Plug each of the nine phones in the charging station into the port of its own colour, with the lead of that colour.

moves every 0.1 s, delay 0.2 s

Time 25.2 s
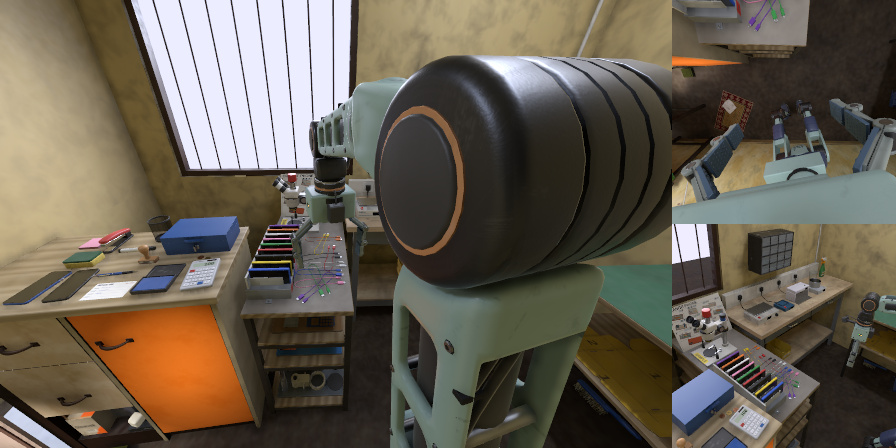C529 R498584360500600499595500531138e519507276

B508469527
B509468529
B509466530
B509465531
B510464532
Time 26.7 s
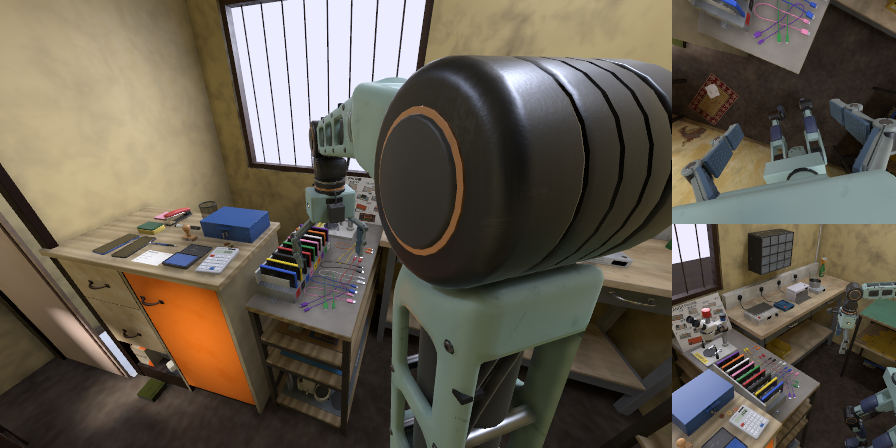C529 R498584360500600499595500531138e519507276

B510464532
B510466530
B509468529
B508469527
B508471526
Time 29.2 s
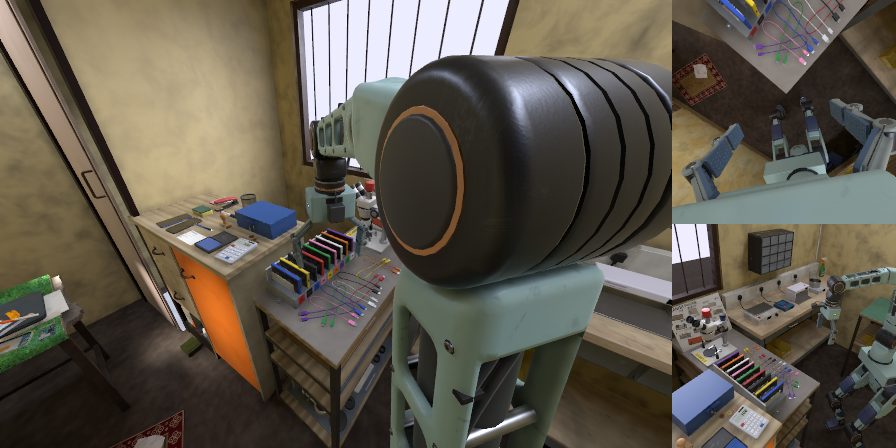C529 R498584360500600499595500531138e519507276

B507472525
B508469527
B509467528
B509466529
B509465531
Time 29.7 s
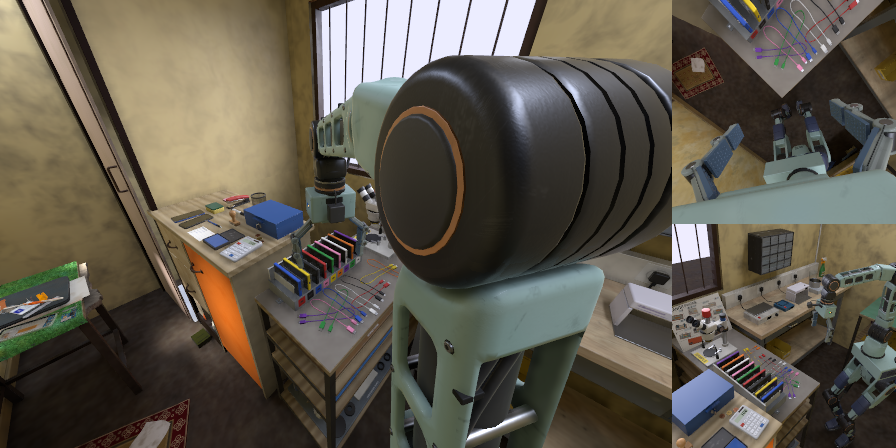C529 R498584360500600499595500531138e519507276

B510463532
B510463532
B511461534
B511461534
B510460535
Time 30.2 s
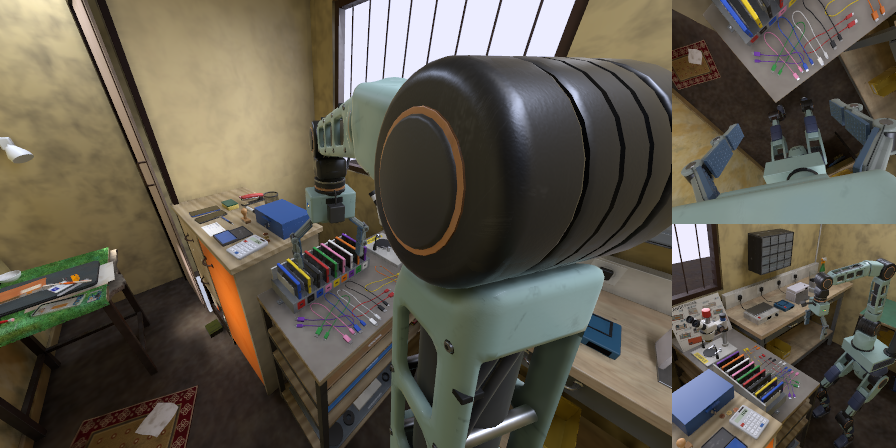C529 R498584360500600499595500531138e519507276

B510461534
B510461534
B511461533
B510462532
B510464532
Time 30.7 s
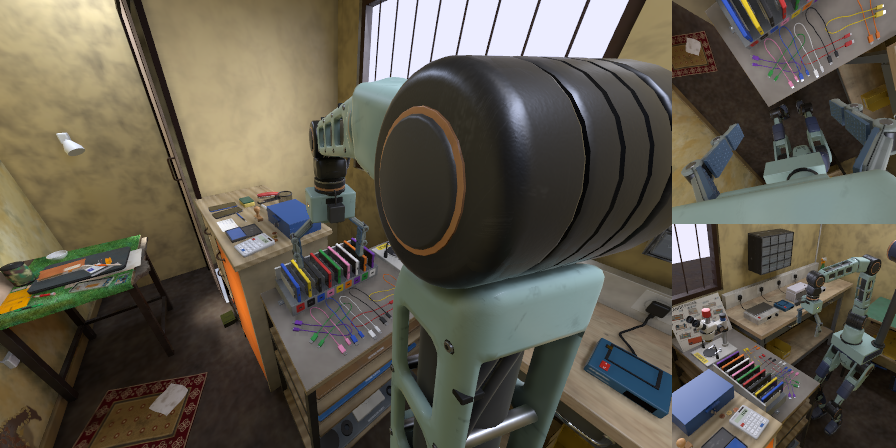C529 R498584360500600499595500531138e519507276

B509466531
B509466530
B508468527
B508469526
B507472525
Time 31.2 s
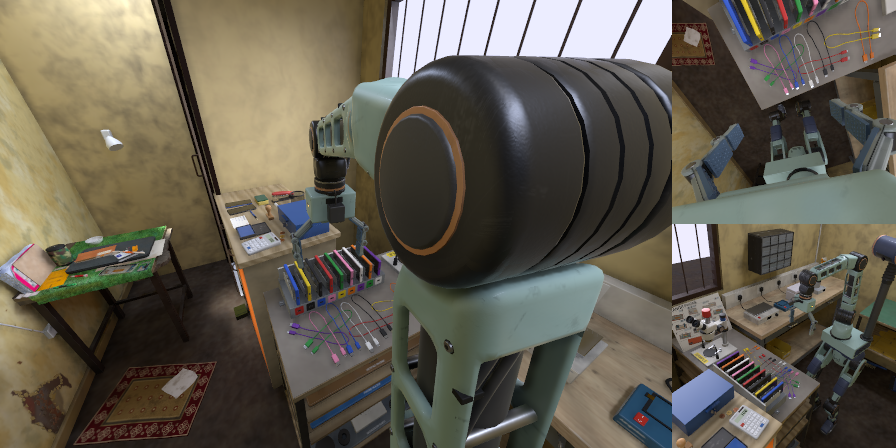C529 R498584360500600499595500531138e519507276

B507474523
B506477520
B505479518
B504482515
B504485513
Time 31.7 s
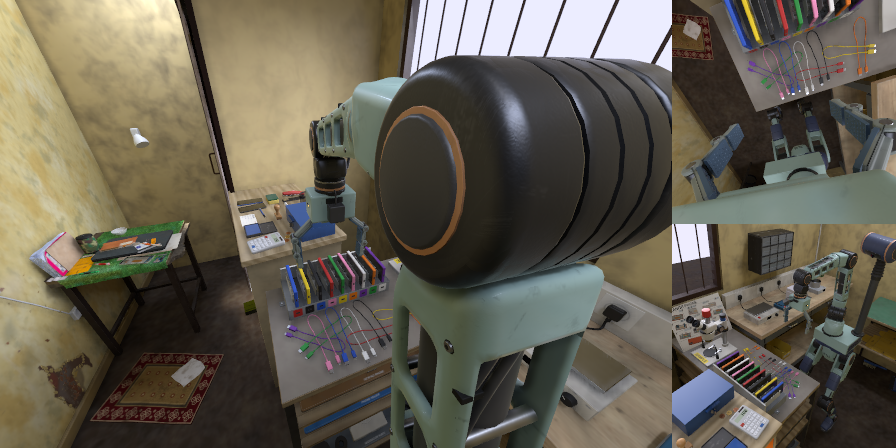C529 R498584360500600499595500531138e519507276

B503488510
B502491508
B501494506
hold
hold
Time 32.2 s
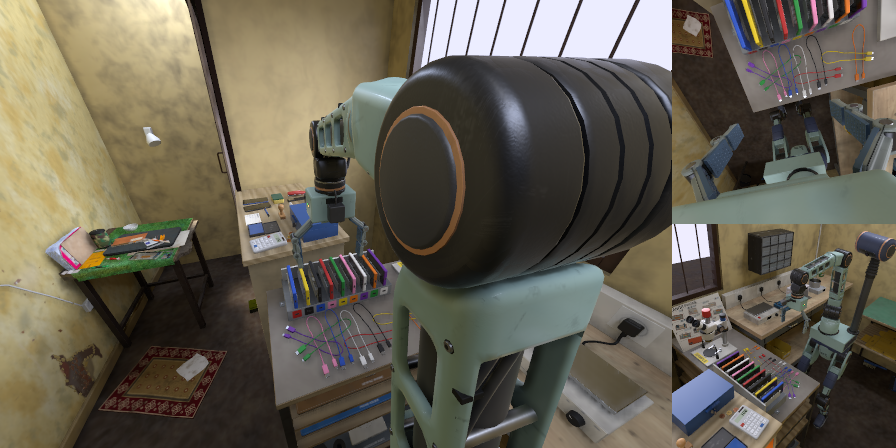C529 R498584360500600499595500531138e519507276

hold
R500501500
R500505500e500505500
R500511500e500511500
R500517500e500517500
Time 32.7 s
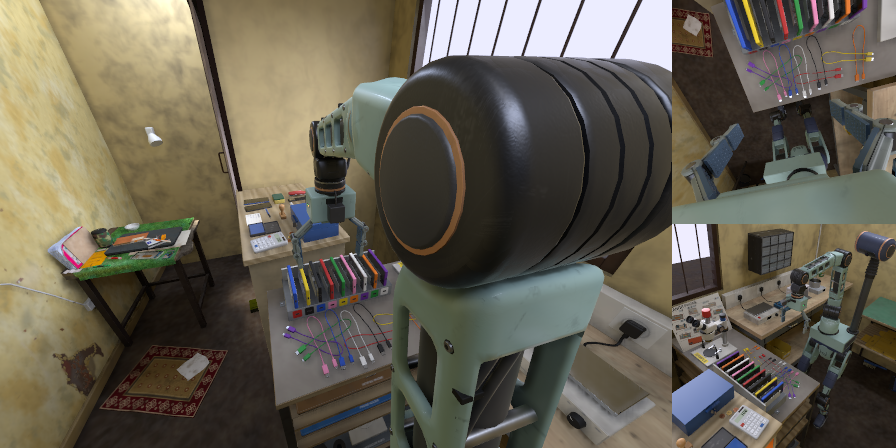C529 R498585360500600499595500531138e519507276

R500522500e500520500
R500526500e500522500
R500524500e500521500
R500521500e500520500
R500520500e500520500
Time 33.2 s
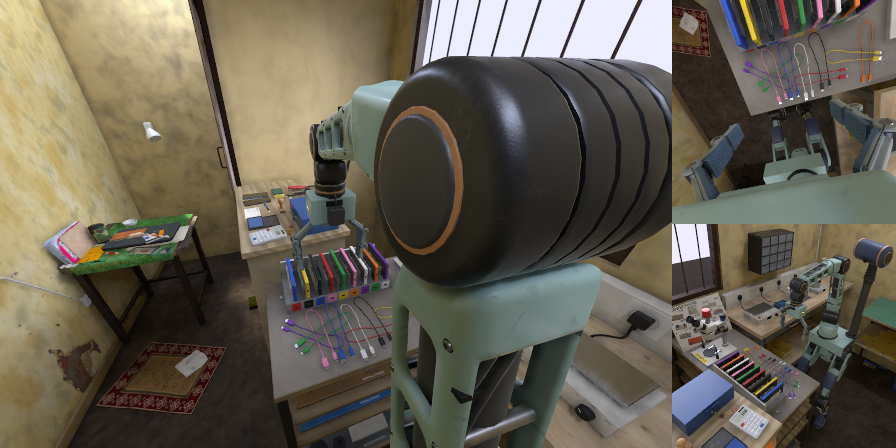C529 R498586360500600499595500531138e519507276

R500520500e500520500
R500518500e500520500
R500520500e500521500
R500522500e500521500
R500520500e500521500
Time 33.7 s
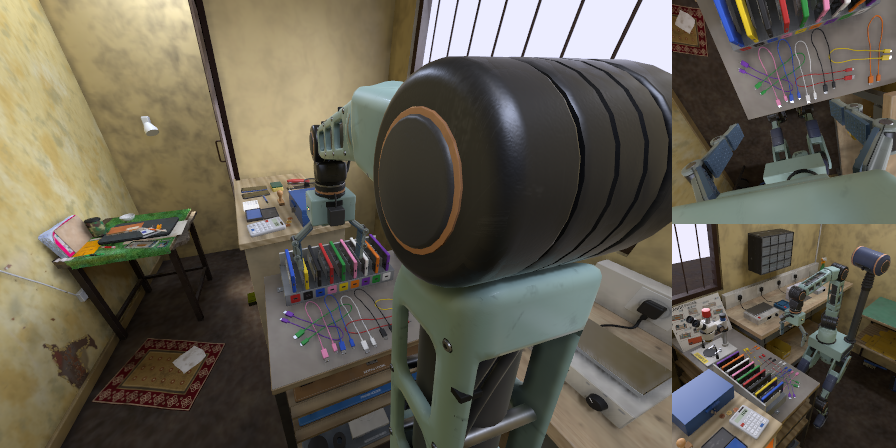C529 R498586360500600499595500531138e519507276

R500519500e500521500
R500520500e500521500
R500518500e500521500
R500512500e500518500
hold
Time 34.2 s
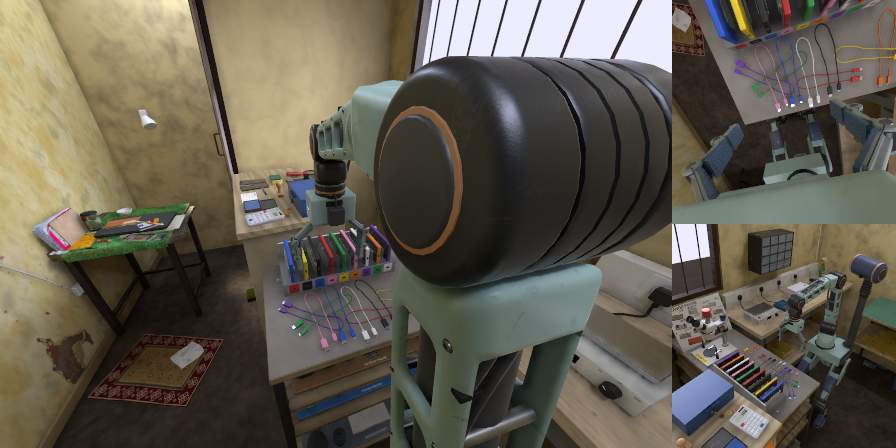C529 R498586360500600499595500531138e519507276

hold
hold
hold
hold
R501503499499492500460
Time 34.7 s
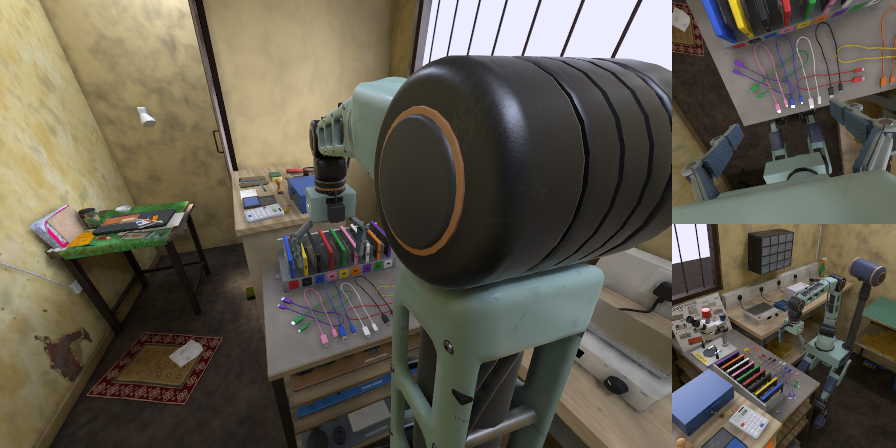C529 R498584360500600499595500531138e519507276

R501506498498482500460
R502511497497469500460
R504514495496458500460
R504516494495451501460
R504517494494448502460
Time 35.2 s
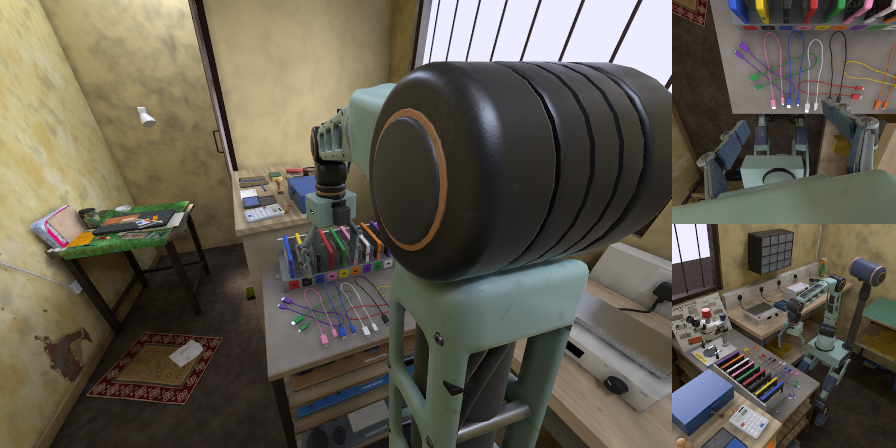C529 R499588359500600496579502562113e518507277

R505517495494447502460
R504517494494446503460
R504517494493445505460
R505517494492446506472
R505517494492446507500
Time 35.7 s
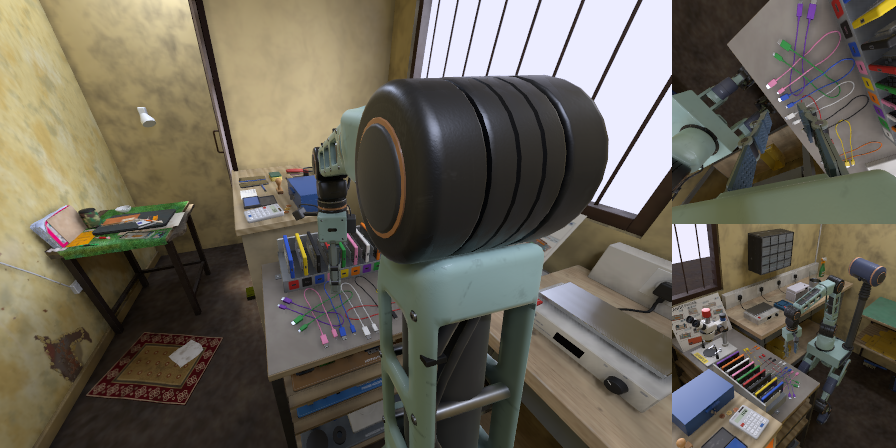C529 R501598355504599486482515597034e516509282

R504518494492447508500
R504517494492448509500
R504517494492450510500
R504512496494463508500
R503509497496477505500
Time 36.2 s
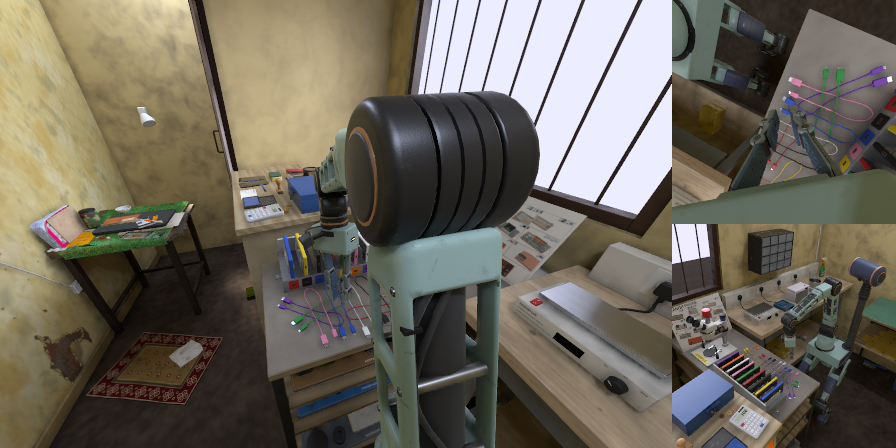C529 R503607352507597476408516537020e514510288

R502507497497484504500
R502506497498486503500
R502506498498486503500
R501507498498486503500
R502508498497487503500e509502506
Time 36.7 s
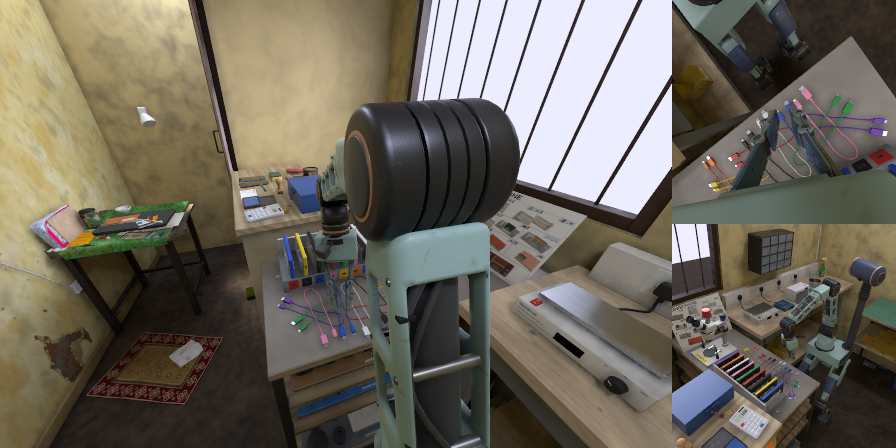C529 R505611351508596473401510505020e514511290

R502509497497489503500e519502509
R503510496498491503500e525501509
R502511496499491503500e525502508
R502511496499491503500e526503509
R502510496498492503500e524505510
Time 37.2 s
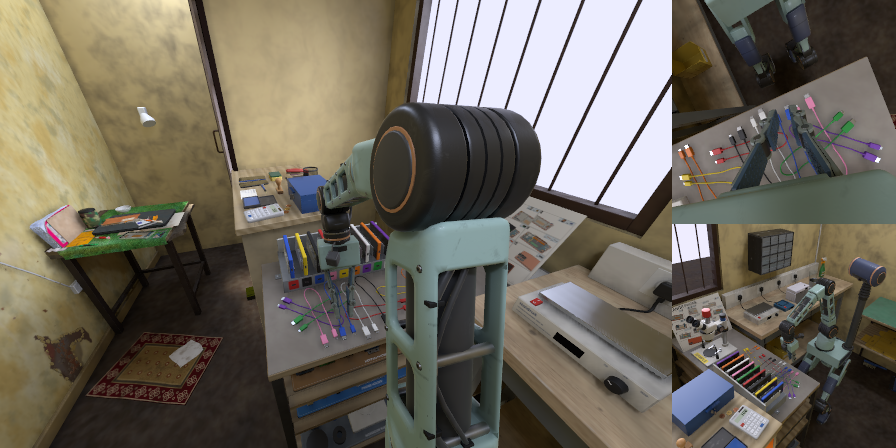C529 R506616349510595471402504481020e524512294

R502511496498493503500e524505510
R501512496499495502500e516505507
R501513496500497501500e508503505
R500509497
R501504499
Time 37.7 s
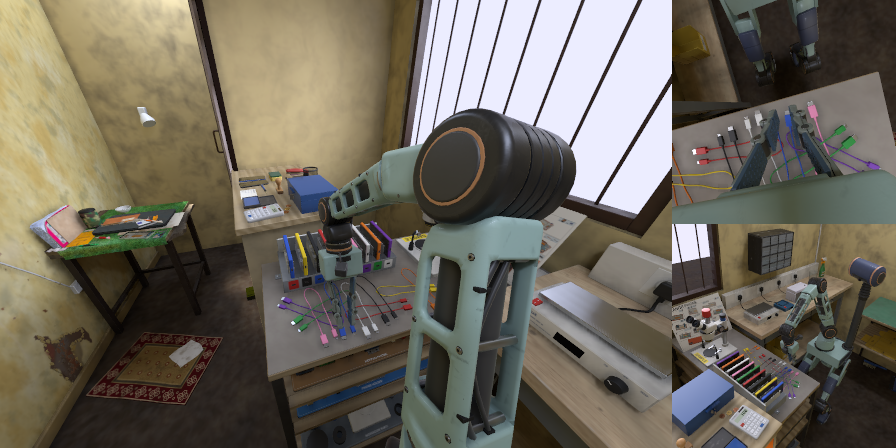C529 R507622347510595470405500470020e533514299

hold
hold
hold
R498499504502507499496
R497497508505517498500
R496496512509529496500
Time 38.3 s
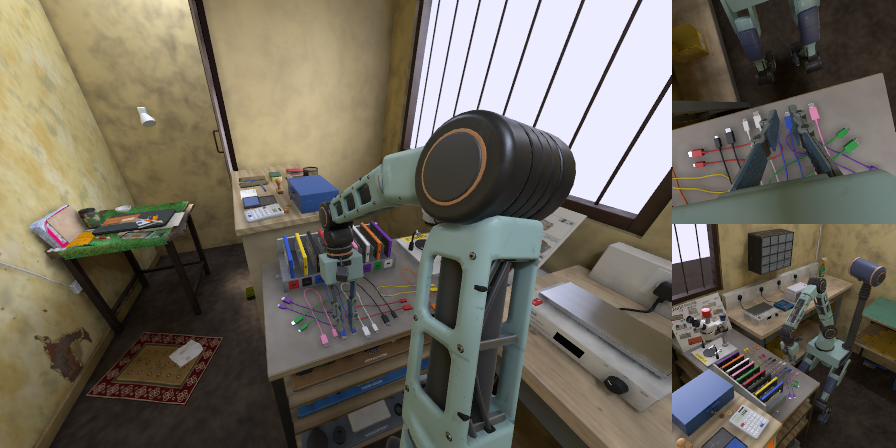C529 R507624347509595470404500471020e533514299

R495495516512540495500
R493495519513547496500
R493496520513551498500
R493496520512553500500
R493495521512554502500
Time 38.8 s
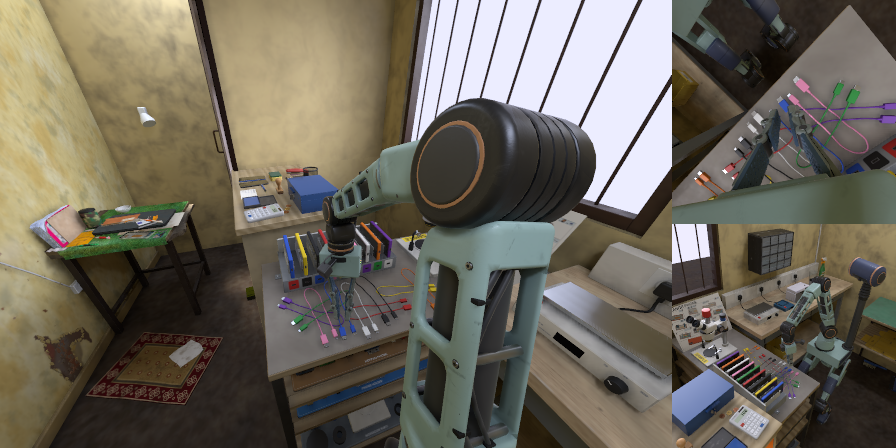C529 R504621355501599486408507538016e529511291

R493496521511553504500
R493496520509551507500
R493496520508552509500
R493495521508553511500
R493496521508552514500
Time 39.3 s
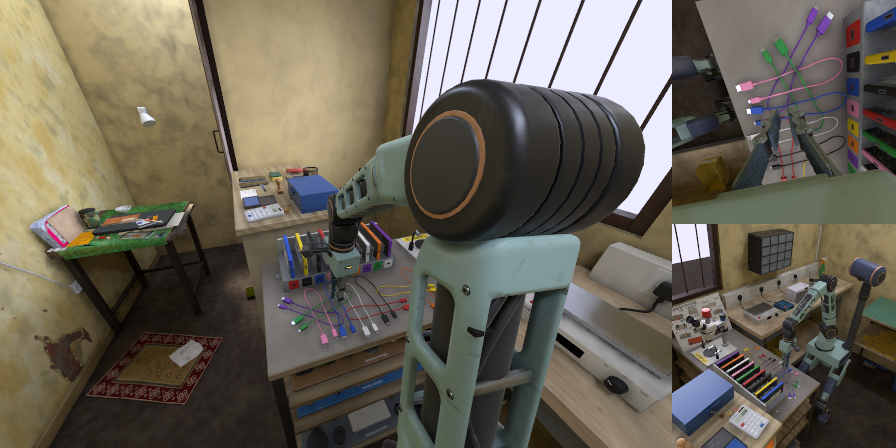C529 R501619366492599510482489598016e525509284

R493496520507551516500
R493496520506551518500
R492497519505548519500
R493502518505541518500
R494506515504532515500
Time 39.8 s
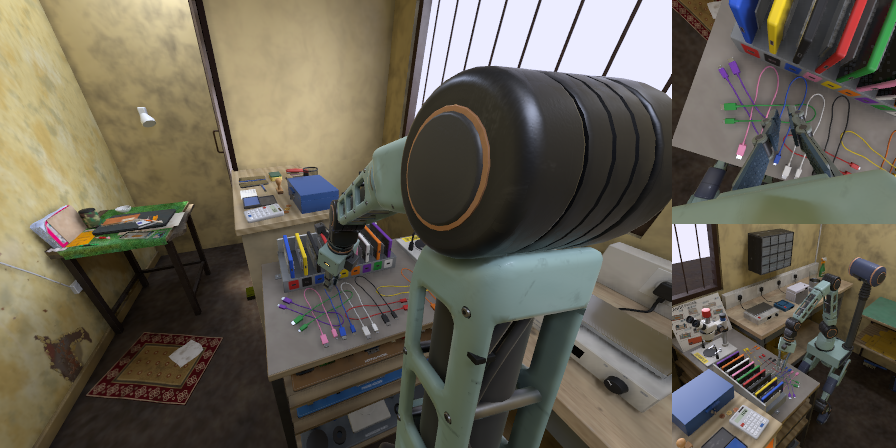C529 R497617377486593534573486567016e524508280

R496509510502519510500
R498509506501509505500
R500506502
R500502500
hold
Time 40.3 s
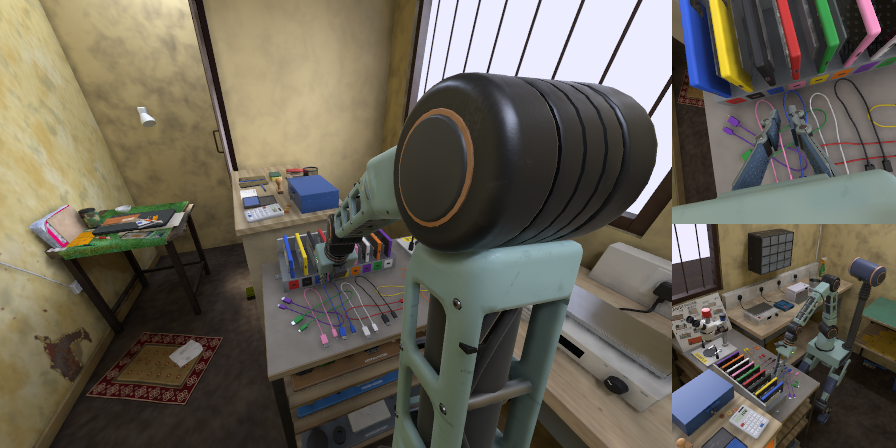C529 R494621383485588544595500531016e523508283

hold
hold
R499505501
R499510502
R499518504
R498523505
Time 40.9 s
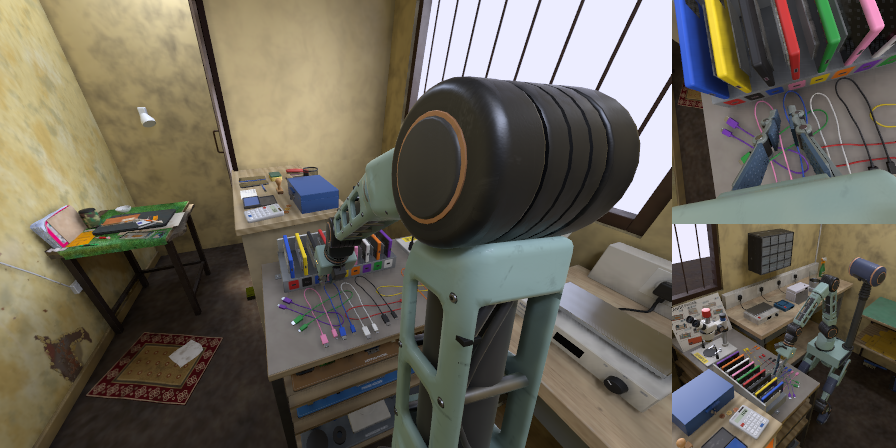C529 R494623384485588544595500532016e523509285

R497523506
R498520506e501506519
R498515506e500505515
R499512505500500499500e499505512
R498508503e498503508
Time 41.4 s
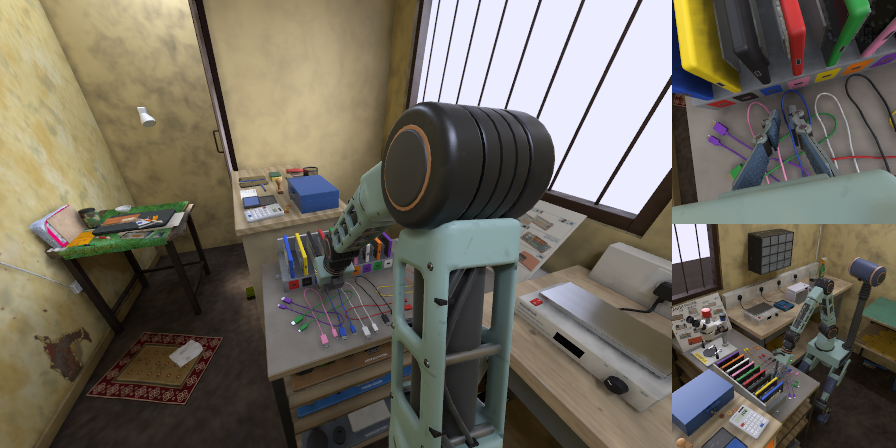C529 R493634387485588544595500532016e523512295

R499505502e498502505
R500502501e499501502
Re500501501
hold
hold
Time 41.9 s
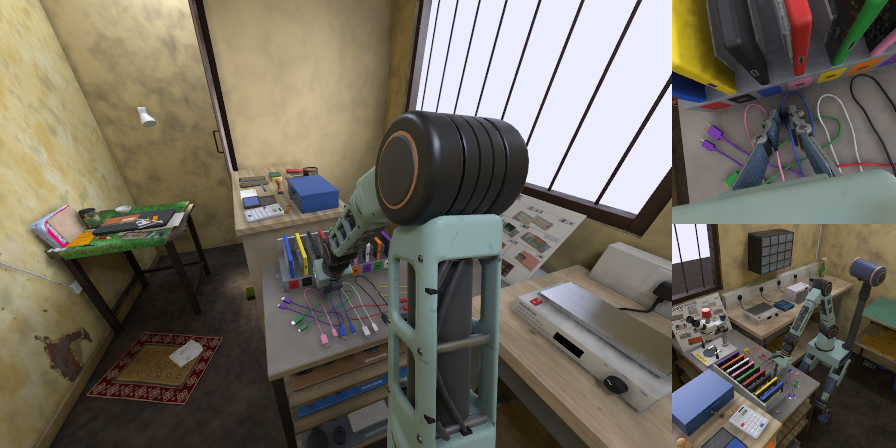C529 R493636388486589544595499532016e523513298

R501502501500500500492
R501502501500500500492
R501502501500500500492
R500501500500500500492
hold
hold
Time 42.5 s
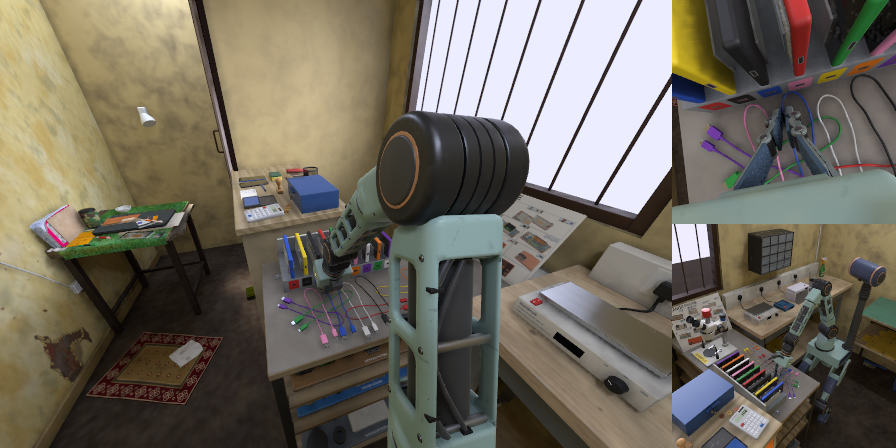C529 R493636388486588544595499532004e523513298

hold
hold
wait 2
R500497500
R500493500
R500486499500501500500
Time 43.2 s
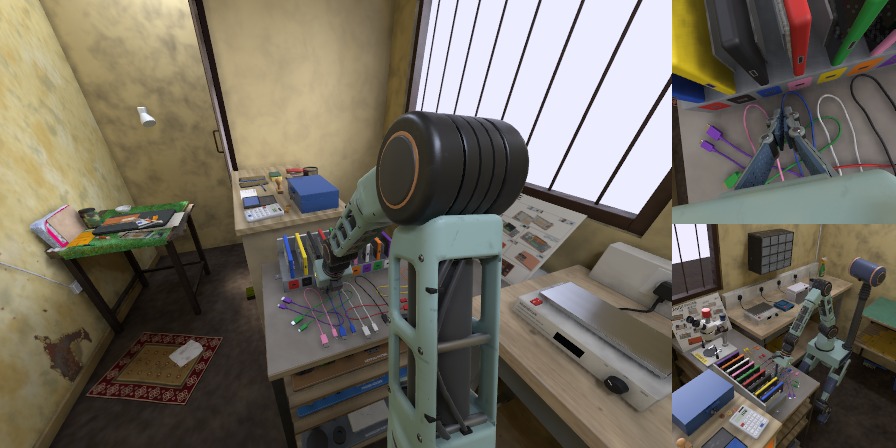C529 R493636388486589544595499532002e523513298

R499479497499502500500
R499470495498503500500
R499464494497504499500
R499459492497506499500
R498457490497507500500
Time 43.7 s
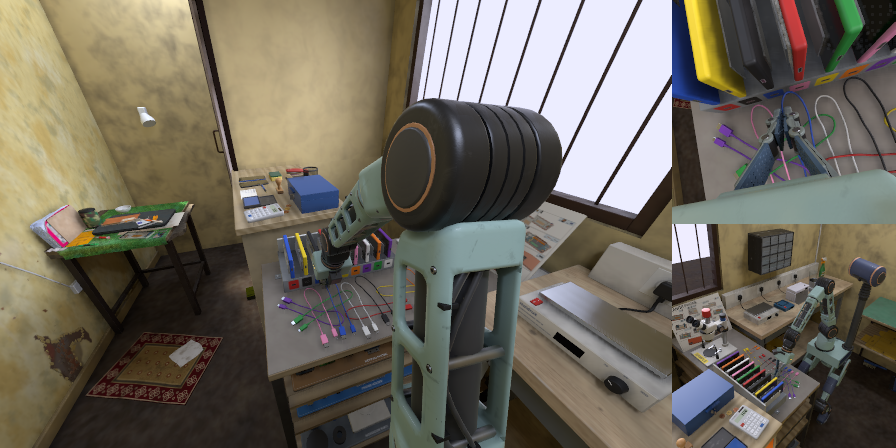C529 R493625386487589543596500528002e523510288

R499455489497507500500
R500455489497507500500
R502455489497508501500
R505455490497509501500
R509457490498509501500
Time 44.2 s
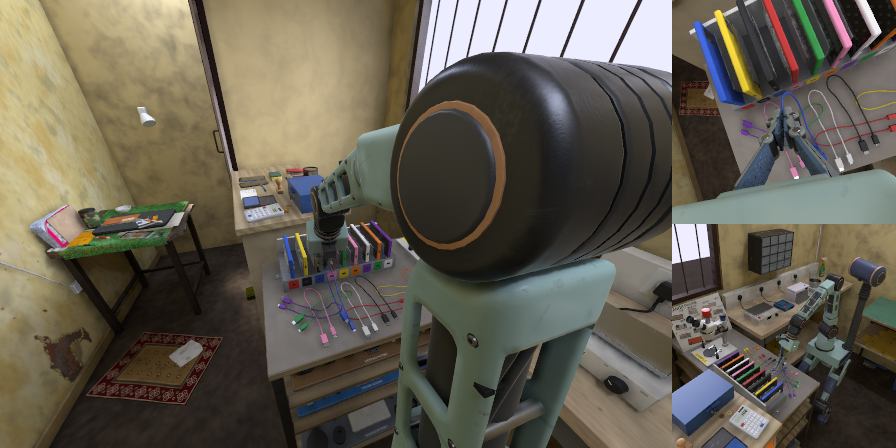C529 R492601380493591540599501516002e521507273

R511461492498510501500
R512467493499509501500
R511474495499508500500
R509482497499506500500
R506489499499504500500
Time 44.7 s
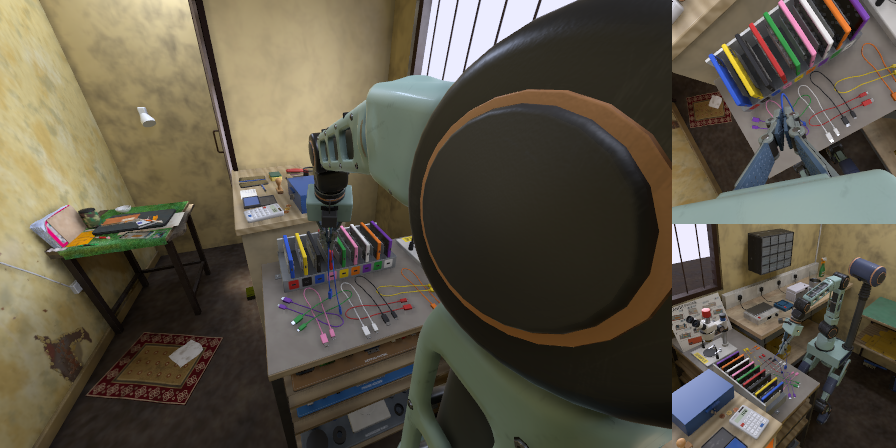C529 R497580375497592538600503499002e521506264

R504495500
hold
R500500500
hold
hold
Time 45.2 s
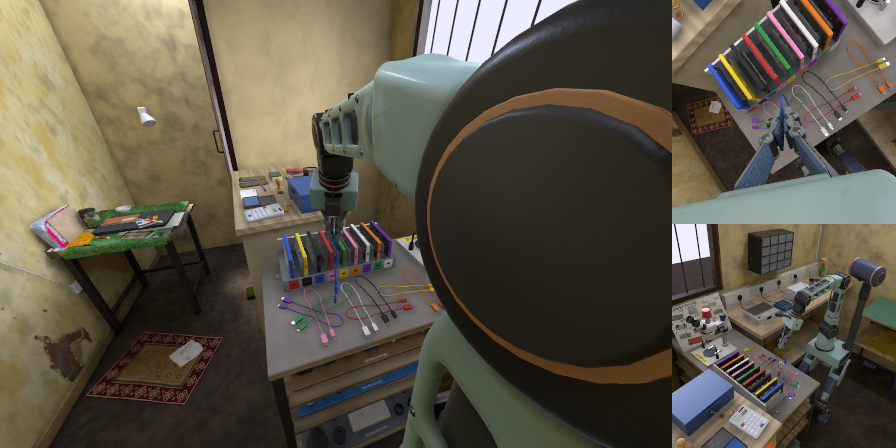C529 R500575375499593537600503493002e521506264

hold
hold
hold
hold
hold
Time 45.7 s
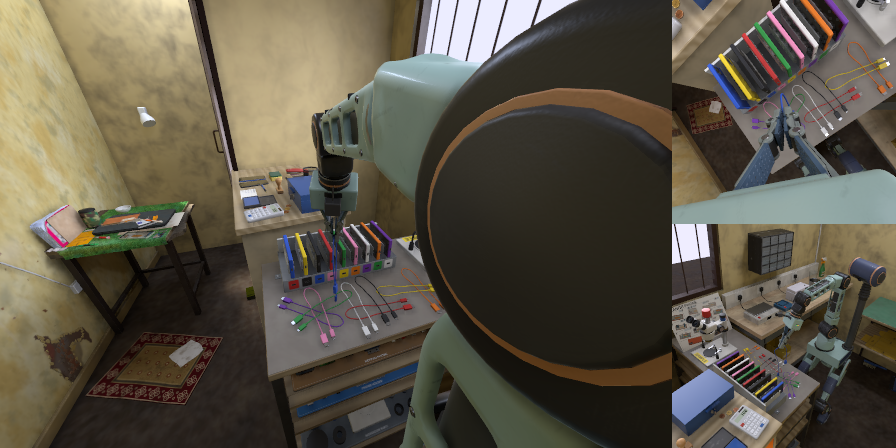C529 R500575375499593537600503493002e521506264

hold
hold
hold
hold
hold
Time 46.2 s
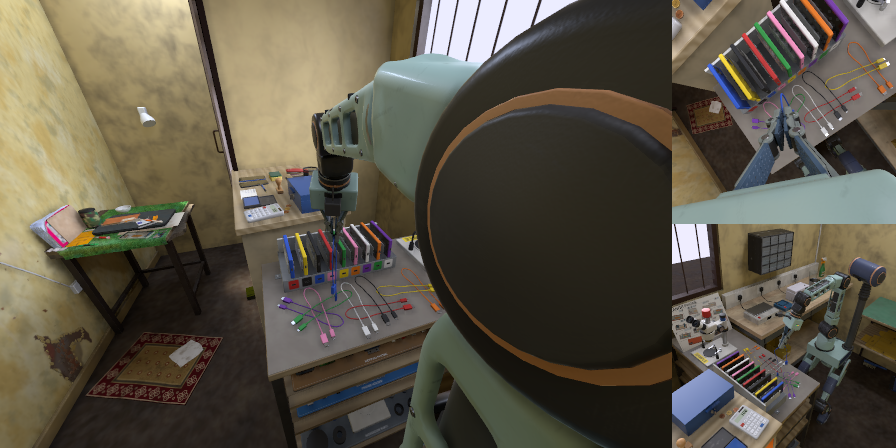C529 R500575375499593537600503494002e521506264

R506500501499500500500
R514499502498500499500
R524498503498499498500
R534497504497498496500
R545495505496498495500
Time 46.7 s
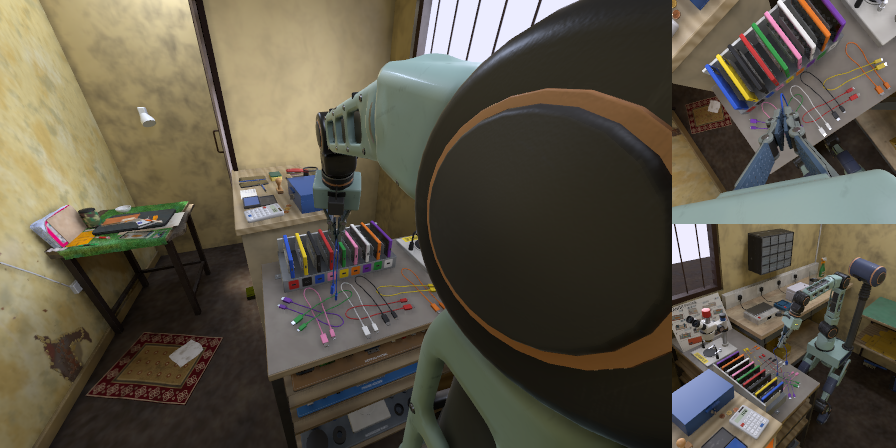C529 R504575375500594535600502494002e521506265

R554495507495498495500
R559494507495497495500
R562495508496496494500
R561495509498496494500
R561496510499497494500
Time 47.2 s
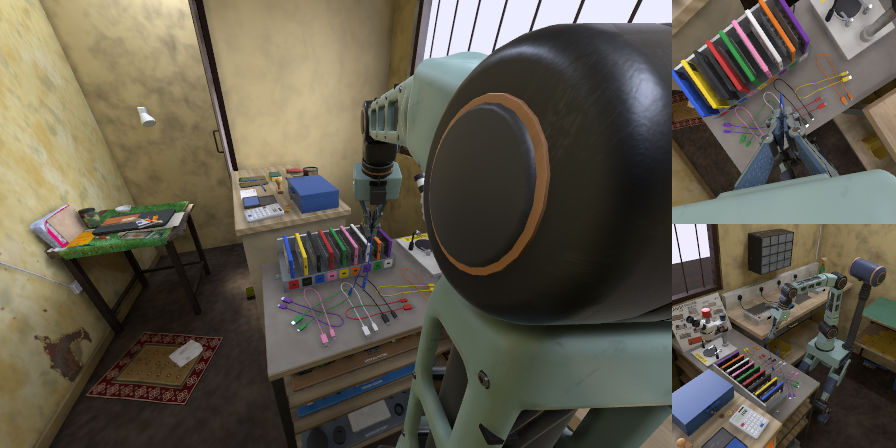C529 R530572378506596528600494499002e524507272

R561497512499496494500
R561498514500495494500
R561499516502495494500
R560499517503496493500
R560500518504495492500
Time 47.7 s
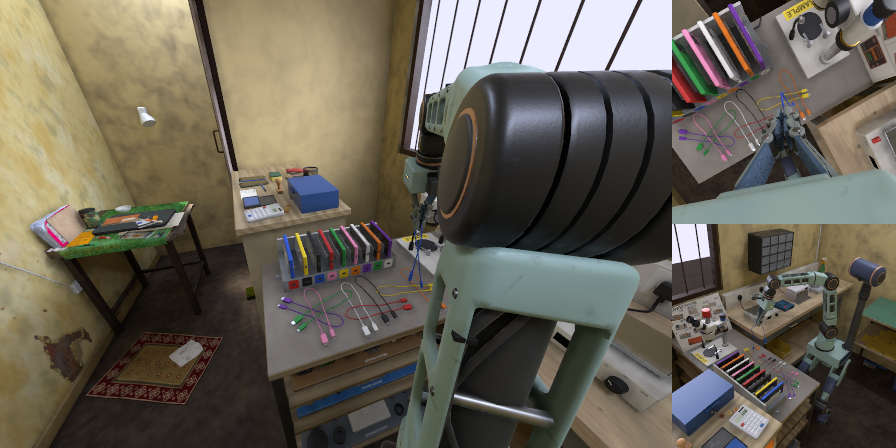C529 R563571385513596527598485508002e530509283

R558501519504495491500
R558501520504495491500
R558502521504495490500
R559503522505495489500
R558503522505494488500
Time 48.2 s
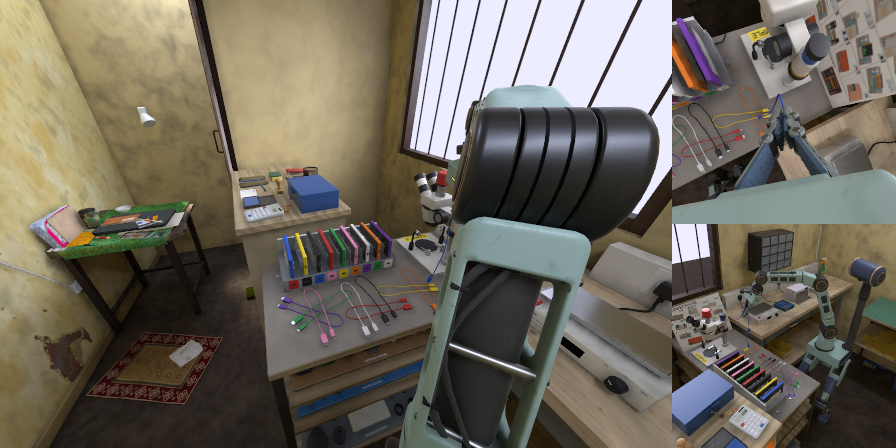C529 R596571395523591534594470516002e540514295

R557505521504494488500
R556508521503493488500e526515516
R549513518501492490500
R540518513499491492500
R524525508496492495500
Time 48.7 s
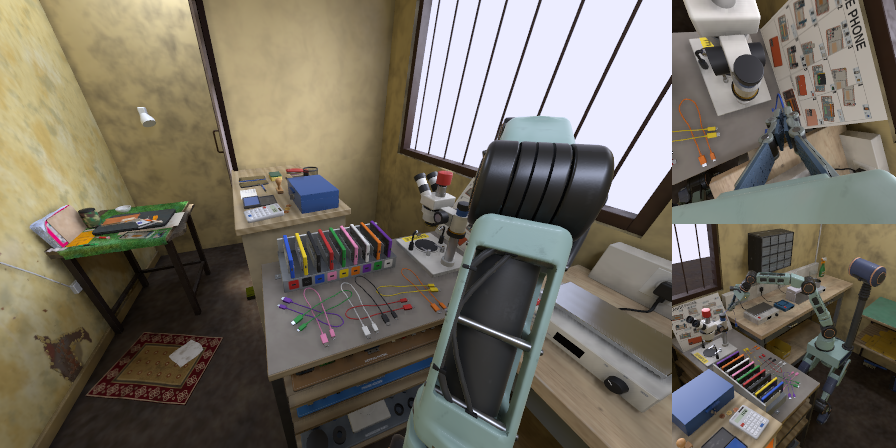C529 R626574406536583542583451525002e553522306

R510529502493493499500
R494532495491496503500
R483535488491499506500
R474536484491502508500
R471536482492505509500
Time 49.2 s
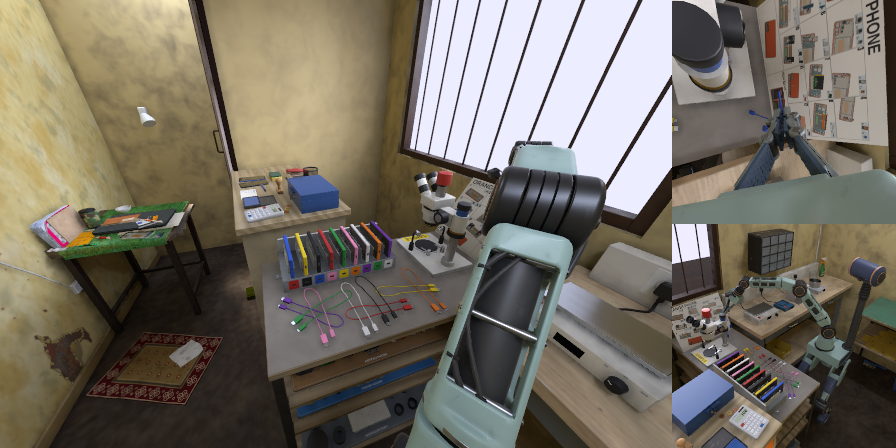C529 R633589407533587536579453541002e558528311

R469536481492506509500
R468536480492506509500
R468537480493507509500
R469537481493507508500
R471537482493507507500
